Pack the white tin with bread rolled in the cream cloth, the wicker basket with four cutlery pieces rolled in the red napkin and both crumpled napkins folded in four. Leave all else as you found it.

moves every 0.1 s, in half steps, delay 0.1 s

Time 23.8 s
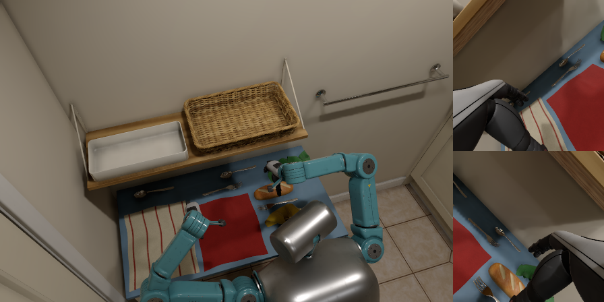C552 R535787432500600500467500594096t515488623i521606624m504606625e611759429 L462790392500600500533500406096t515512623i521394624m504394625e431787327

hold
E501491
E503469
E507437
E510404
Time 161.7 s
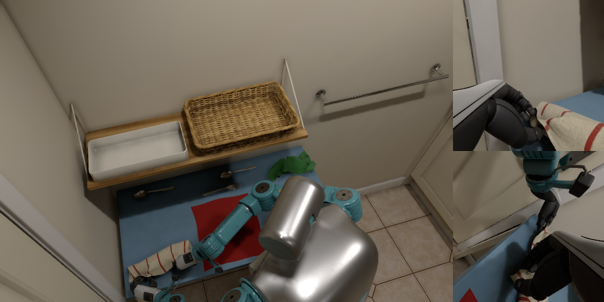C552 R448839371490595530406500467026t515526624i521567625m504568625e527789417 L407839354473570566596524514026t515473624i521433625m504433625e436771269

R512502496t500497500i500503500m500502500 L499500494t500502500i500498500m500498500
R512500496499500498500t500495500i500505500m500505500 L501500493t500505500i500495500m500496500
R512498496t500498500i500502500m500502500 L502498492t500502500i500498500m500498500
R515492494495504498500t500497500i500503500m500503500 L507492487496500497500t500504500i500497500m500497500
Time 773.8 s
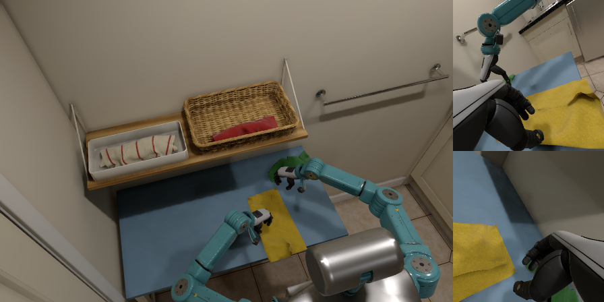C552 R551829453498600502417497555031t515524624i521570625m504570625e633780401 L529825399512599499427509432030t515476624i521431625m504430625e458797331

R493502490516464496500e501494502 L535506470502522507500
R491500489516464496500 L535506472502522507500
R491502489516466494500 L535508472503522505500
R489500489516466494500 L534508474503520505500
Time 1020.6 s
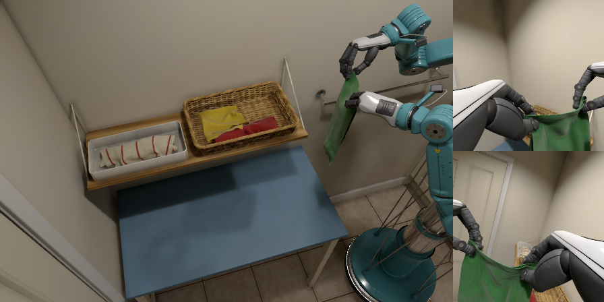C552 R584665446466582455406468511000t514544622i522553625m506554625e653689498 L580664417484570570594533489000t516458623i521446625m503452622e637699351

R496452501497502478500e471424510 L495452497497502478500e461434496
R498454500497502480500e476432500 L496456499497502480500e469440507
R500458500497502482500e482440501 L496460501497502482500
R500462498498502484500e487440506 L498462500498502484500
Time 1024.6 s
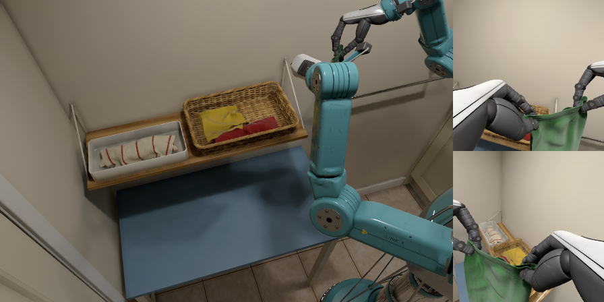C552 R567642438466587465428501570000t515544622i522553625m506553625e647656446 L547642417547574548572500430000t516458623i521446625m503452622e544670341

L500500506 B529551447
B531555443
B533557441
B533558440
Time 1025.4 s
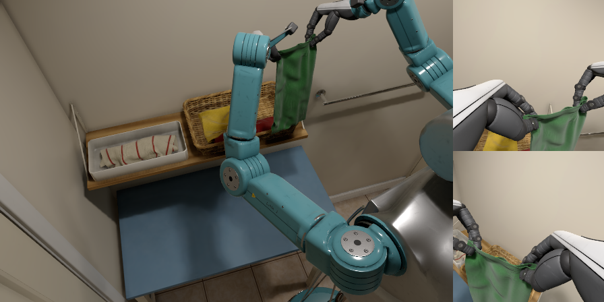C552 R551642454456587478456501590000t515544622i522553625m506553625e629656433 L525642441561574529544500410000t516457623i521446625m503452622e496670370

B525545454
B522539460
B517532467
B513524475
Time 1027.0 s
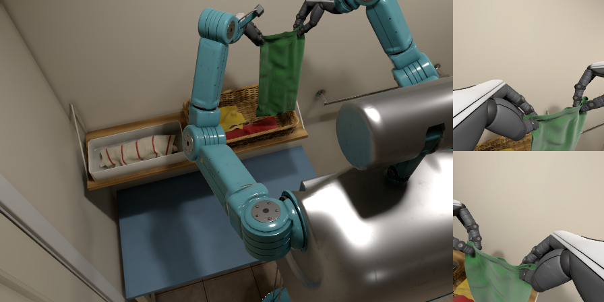C552 R546642463453587486473501596000t515544622i522553625m506553625e620656430 L518642455565574518527500404000t516457623i521446625m503451622e479670388

hold
hold
hold
hold
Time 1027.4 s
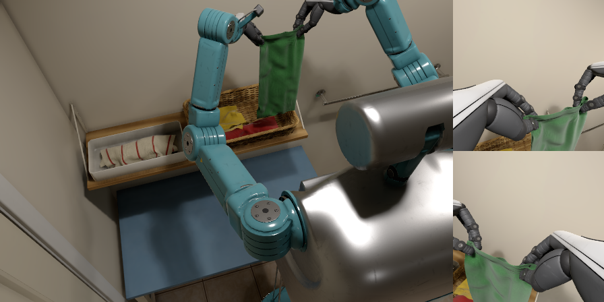C552 R546642463453587486473501596000t515544622i522553625m506553625e620656430 L517642455565574518527500404000t516457623i521446625m503451622e479670388

hold
R494504507 L494504507
R490508514e502494501 L488508513
R487512517e506492502 L485512516
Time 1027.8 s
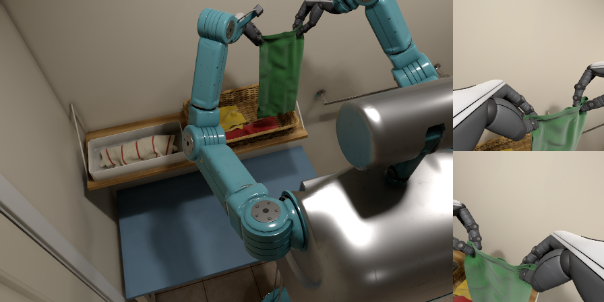C552 R544644465453587486473501596000t515544622i522553625m506553625e620656430 L516643457565574518527500404000t516457623i521446625m503451622e479670388

R487510517e504494501 L487512517
R487514515501502502500e502502501 L487514517
R488514513e498508499 L487516515
R490518512 L490518514
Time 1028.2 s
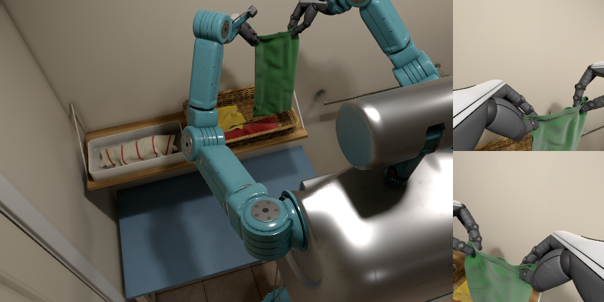C552 R542646468452587487473500596000t515544622i522553625m506553625e620656430 L514646460565574518527500404000t516457623i521446625m503451622e478671387

R493520510 L493518510
R496522507 L494522507
R499524504 L496526505
R499528502 L499530504
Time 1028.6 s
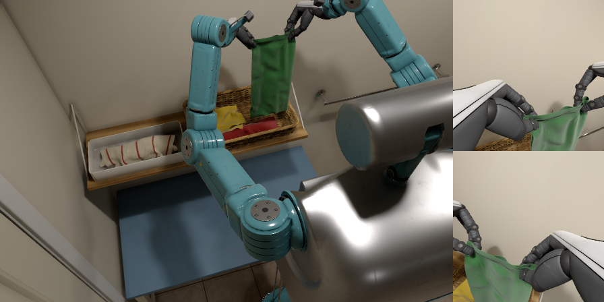C552 R541651469452587487474500596000t515544622i522553625m506553625e620659430 L512651462565574518527500404000t516457623i521446625m503451622e478674386

R499532502 L499532502
R499534502 L499534502
R499534504 L499532502
R498532506 L501532504
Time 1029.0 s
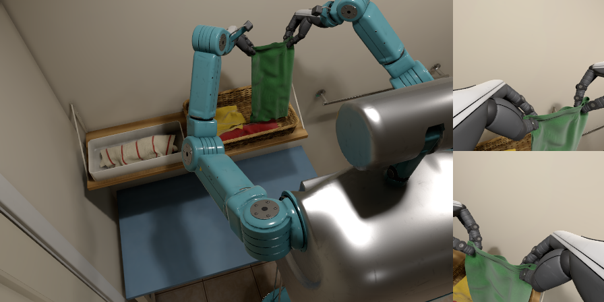C552 R541658470452587487474500596000t515544622i522553625m506553625e621664430 L512658462565574518527500404000t516457623i521446625m503451622e477679385

R498530506 L498530506
R498530508 L497528510
R497530512e495522496 L497528512
R496528515 L496528513502502501500
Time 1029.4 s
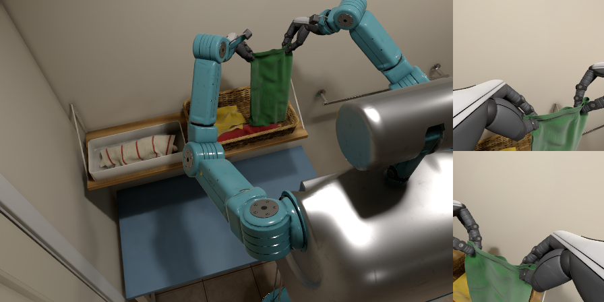C552 R540665472452587487473500596000t515544622i522553625m506553625e622668429 L512665464565574518527500404000t516457623i521446625m503451622e478683383

R496526515502500501500 L496526515504502501500
R497524518504500501500 L495526517504500501500
R496524520506500502500 L496524520506500502500
R496522520508500502500 L496522522508500502500
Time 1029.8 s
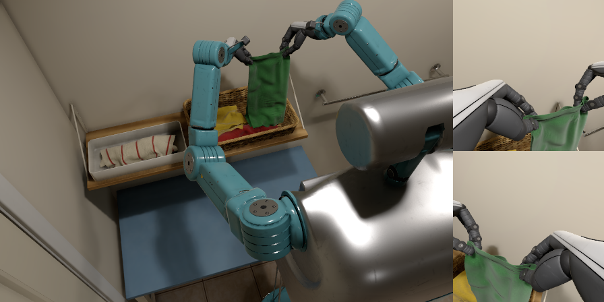C552 R539670476452587489473497596000t515544622i522553625m506553625e621671429 L511670468564574520526504404000t516457623i521446625m503451622e478685382

R494522519508500502500 L494522521508498502500
R494520521508502502500 L494520519506498502500
R493518519506502502500 L494518519506500502500
R497512512504500501500 L496512513
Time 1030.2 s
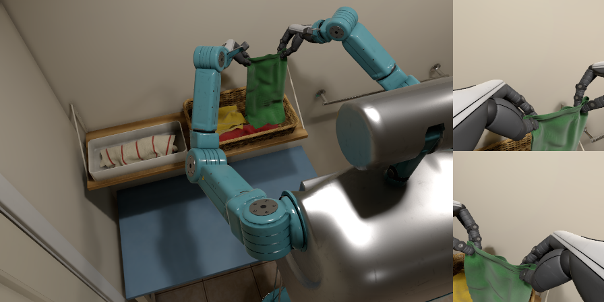C552 R538673480450587494474492596000t515544622i522553625m506553625e621674428 L510674472563574524527508404000t516457623i521446625m503451622e479687382

hold
hold
hold
hold
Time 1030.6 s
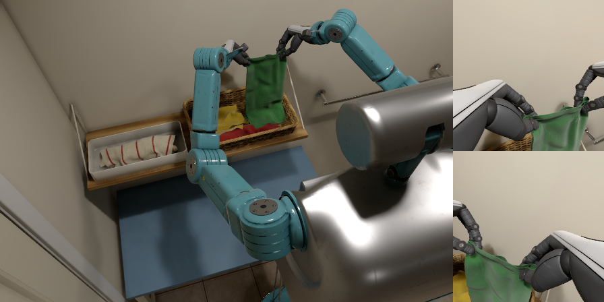C552 R538674480450587494474491596000t515544622i522553625m506553625e622674428 L510674473563574524527508404000t516457623i521446625m503451622e479688382

hold
L501500498
hold
hold
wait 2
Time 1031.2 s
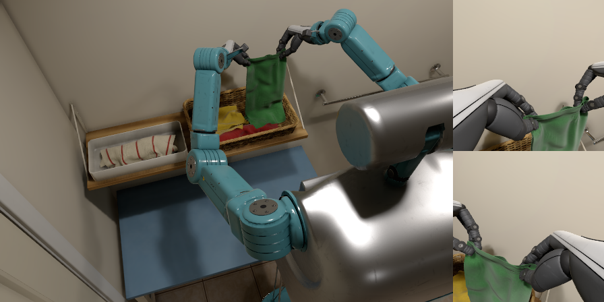C552 R538674480450587494474491596000t515544622i522553625m506553625e622674428 L510674472563574524527508404000t516457623i521446625m503451622e479688382

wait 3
R498506508502500501500 L498506508504500501500
R496514515504500501500 L496514515506500502500
R494520519506500502500 L496520522506500502500
R496520522508500502500 L496520522506500502500
R496520522508500502500 L496520522508500502500
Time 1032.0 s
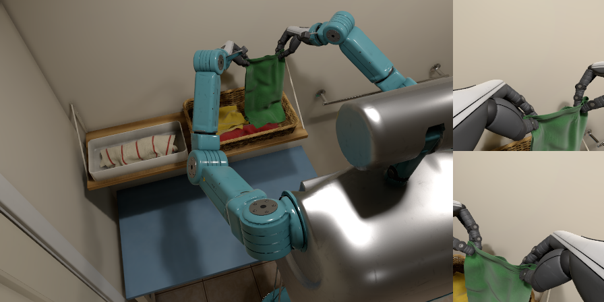C552 R537677484450586497473488596000t515544622i522553625m506553625e621676428 L509677476563573527527512404000t516457623i521446625m503451622e480689381

R494522521508500502500 L494522521508500502500
R494524521508500502500 L494524521508500502500
R493526523508500502500 L494526521508500500500
R495528524508502502500 L495528524510500503500
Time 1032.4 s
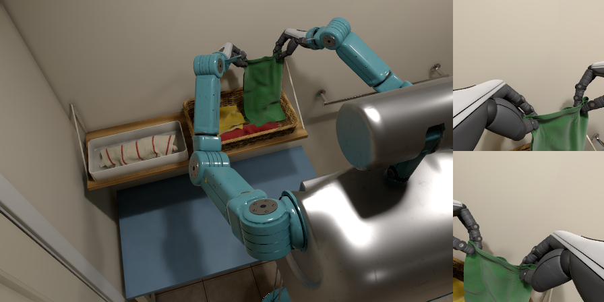C552 R536682488448586501473482595000t515544622i522553625m506553624e621679427 L507682480561573530526518405000t516457623i521446625m503452622e481691381

R493530523510502503500 L495530524510500503500
R494532521510500503500 L495532524510500503500e499506496
R494534521510500503500t505531483 L493534523510500503500e492502493
R494536521512500503500 L491534522512500503500e495504494
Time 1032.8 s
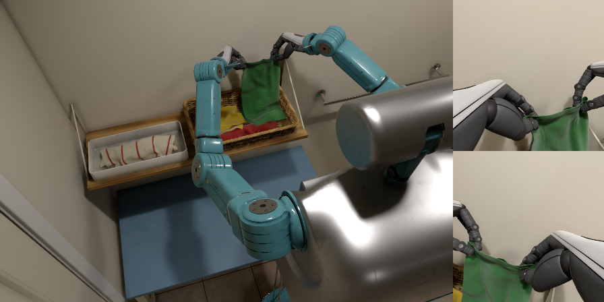C552 R535688493447584507474476594000t515544622i522553625m506553624e620682425 L507688486560572535526524406000t516457623i521446625m503452622e481692381

R494536521512500503500 L491534522512500503500
R496534522512500503500 L494536519510500503500
R496534520510500503500 L497534518510500503500
R496530515510500503500 L497530516510498503500
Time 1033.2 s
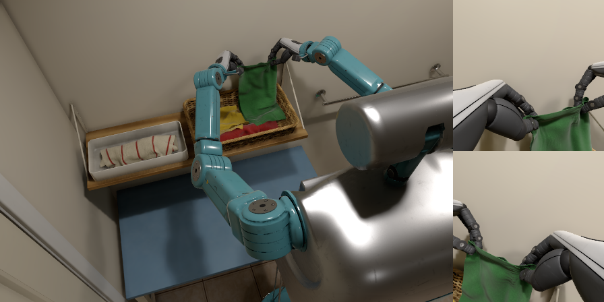C552 R533695498445582513474468591000t515544622i522553625m506553625e619686424 L505696490559570540525532408000t516457623i521446625m503452622e483694380

R497528512508500502500 L496526513508498502500e501504498
R497524510508502502500 L495524509508500500500e495502496
R498520508508502502500 L495520509508500502500e496500499
R496518507506500502500 L498520508506500502500
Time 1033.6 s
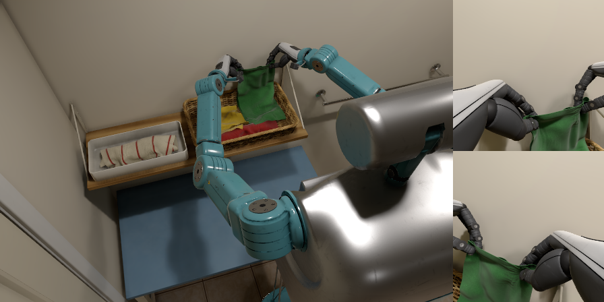C552 R532701501444581518475463589000t515544622i522553625m506553625e618689423 L504701493558568545525538411000t516457623i521446625m503452622e483694380

R498516506504500501500 L498516506504500501500
R498514506504500501500 L499514504504500501500
R499512504504500501500 L499512504504500501500
R499512502504500501500 L499512504504500501500t504470484i498524488m501506497
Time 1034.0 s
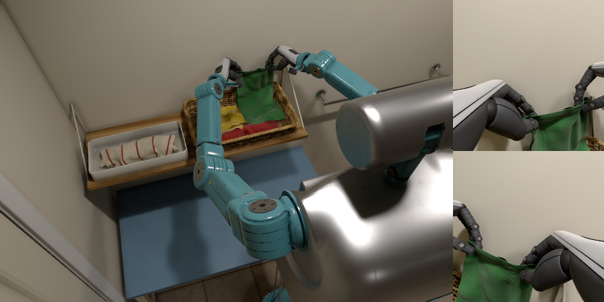C552 R532704502443580521476460588000t515544622i522553625m506553625e618690422 L504704494557567547524541412000t516457623i521446625m503452622e484695380

R499510504504500501500 L499510504
R501508504 L499508504t505467482i498526487m501507497
Lt505467481
hold
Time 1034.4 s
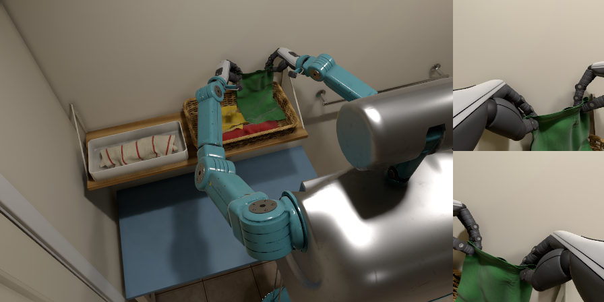C552 R532706502443579522476458587000t515544622i522553625m506553625e618691421 L504706495556567548524543413000t515458623i521446626m503453623e484696380

Lt505466481m502507496
Li498526486
hold
hold
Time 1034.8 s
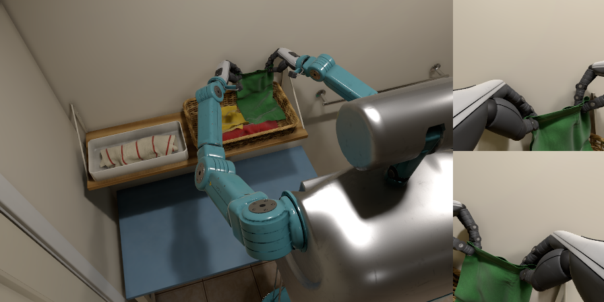C552 R532706503443579522476458587000t515544622i522553625m506553625e618691421 L503706495556567548524542413000t516458623i522446626m505452623e484696380

R501500502t505528485i497477489m499489495
Rt504522490i497482492m499492496
Rt503519492i498484493m499493497
Rt503514495i497488495m500495498
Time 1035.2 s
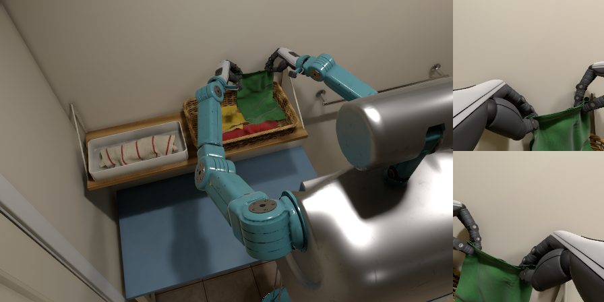C552 R532706503443579522476457587000t515544623i525552625m505553625e618691421 L504706495557567548524542413000t516458623i522446626m505452623e484695380

Ri495489495
hold
Ri498487495m500494497
hold
R500502500t503514494 L500502500
R501506498 L501506498
